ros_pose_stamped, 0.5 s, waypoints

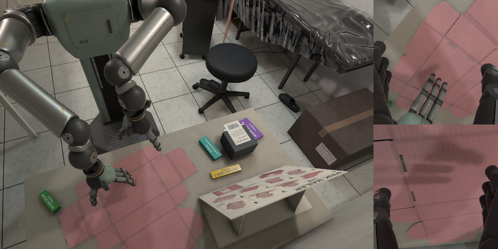R 711 -106 60, 15 14 -98, -21 97 11, 126, tips 0 -75 145, 23 74 147, 0 74 147, -23 74 147. L 604 39 168, 0 1 -100, 73 68 0, 126, tips 0 76 145, 23 -74 147, 0 -74 147, -23 -74 147. Base. Camera 1057 -25 898, -51 28 -81, 39 92 7
right_pose: {position: {x: 0.7110, y: -0.1064, z: 0.0597}, orientation: {x: -0.103, y: 0.989, z: 0.064, w: 0.085}}
right_gripper: {position: 0.1261}
right_thumb: {thumb_x: 0.0000, thumb_y: -0.0753, thumb_z: 0.1451}
right_index: {index_x: 0.0230, index_y: 0.0736, index_z: 0.1467}
right_middle: {middle_x: 0.0000, middle_y: 0.0736, middle_z: 0.1467}
right_ring: {ring_x: -0.0230, ring_y: 0.0736, ring_z: 0.1467}
left_pose: {position: {x: 0.6040, y: 0.0393, z: 0.1681}, orientation: {x: -0.400, y: -0.916, z: -0.004, w: 0.004}}
left_gripper: {position: 0.1261}
left_thumb: {thumb_x: 0.0000, thumb_y: 0.0757, thumb_z: 0.1449}
left_index: {index_x: 0.0230, index_y: -0.0740, index_z: 0.1466}
left_middle: {middle_x: 0.0000, middle_y: -0.0740, middle_z: 0.1466}
left_ring: {ring_x: -0.0230, ring_y: -0.0740, ring_z: 0.1466}
base: {forward: 0.0000, left: 0.0000, turn_left: 0.000}

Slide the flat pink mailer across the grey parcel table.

right_pose: {position: {x: 0.7108, y: -0.1066, z: 0.0599}, orientation: {x: -0.103, y: 0.989, z: 0.064, w: 0.085}}
left_pose: {position: {x: 0.6426, y: 0.0728, z: 0.1159}, orientation: {x: -0.026, y: -1.000, z: -0.004, w: -0.001}}
base: {forward: 0.0001, left: 0.0002, turn_left: 0.000}
